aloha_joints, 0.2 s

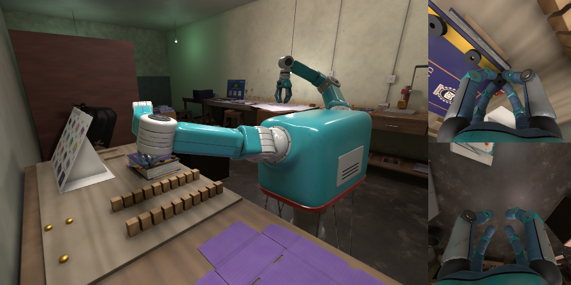R joints 110 76 -61 101 121 -115 86, 389 -292 274, 0 -1 -100, 89 -46 0, 28, tips 0 -21 123, 21 0 123, 0 21 124, -21 0 123. L joints 62 98 -50 96 -77 93 -157, 418 516 83, 0 -2 -100, -100 -10 0, 16, tips 0 15 122, 14 0 122, 0 -14 122, -15 0 122. Torso joints 330. Base. Camera -369 755 410, 78 -56 -30, -59 -81 -1
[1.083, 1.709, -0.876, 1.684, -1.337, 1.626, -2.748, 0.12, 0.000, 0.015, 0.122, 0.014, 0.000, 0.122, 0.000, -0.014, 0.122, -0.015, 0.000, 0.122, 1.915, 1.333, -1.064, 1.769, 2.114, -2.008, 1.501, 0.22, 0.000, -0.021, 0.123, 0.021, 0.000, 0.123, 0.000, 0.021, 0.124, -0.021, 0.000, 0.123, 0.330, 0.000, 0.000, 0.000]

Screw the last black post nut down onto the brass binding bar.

[1.082, 1.707, -0.867, 1.684, -1.342, 1.636, -2.838, 0.02, 0.000, 0.015, 0.122, 0.014, 0.000, 0.122, 0.000, -0.015, 0.123, -0.015, 0.000, 0.122, 1.915, 1.333, -1.063, 1.769, 2.115, -2.008, 1.501, 0.22, 0.000, -0.020, 0.123, 0.021, 0.000, 0.123, 0.000, 0.020, 0.124, -0.021, 0.000, 0.123, 0.330, 0.000, 0.000, 0.000]
